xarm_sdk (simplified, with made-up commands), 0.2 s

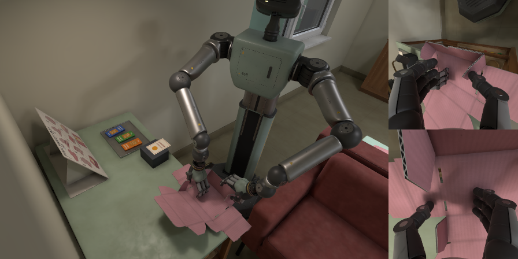R 554 -45 801, 6 0 -100, 32 95 2, 79, tips 0 -49 145, 23 47 146, 0 48 147, -23 48 147. L 521 120 871, -17 -62 -77, 29 71 -64, 61, tips 0 40 145, 23 -39 147, 0 -39 146, -23 -39 146. Base. Camera 1218 288 1824, -66 -37 -65, -53 84 7
right.set_servo_cartesian([553.8, -44.6, 800.5, 178.8, 3.0, 161.5])
right.set_gripper_position(532)
right.move_thumb(0.0, -48.6, 144.6)
right.move_index(23.0, 46.5, 146.5)
right.move_middle(0.0, 48.1, 146.5)
right.move_ring(-23.0, 47.6, 146.8)
left.set_servo_cartesian([521.4, 119.6, 871.0, -140.2, 3.1, 160.8])
left.set_gripper_position(412)
left.move_thumb(0.0, 39.9, 145.2)
left.move_index(23.0, -39.3, 146.7)
left.move_middle(0.0, -38.9, 146.4)
left.move_ring(-23.0, -38.9, 146.4)
base.move(0.0, 0.0, 0.0)

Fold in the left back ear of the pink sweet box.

right.set_servo_cartesian([553.2, -44.5, 787.0, 180.4, 4.0, 161.4])
right.set_gripper_position(545)
right.move_thumb(0.0, -50.6, 145.7)
right.move_index(23.0, 67.5, 145.4)
right.move_middle(0.0, 48.0, 146.6)
right.move_ring(-23.0, 48.0, 146.8)
left.set_servo_cartesian([533.4, 146.5, 871.1, -140.2, 1.7, 160.8])
left.set_gripper_position(419)
left.move_thumb(0.0, 40.1, 145.7)
left.move_index(23.0, -39.7, 146.5)
left.move_middle(0.0, -39.0, 146.4)
left.move_ring(-23.0, -39.0, 146.4)
base.move(-0.2, 0.0, 0.0)
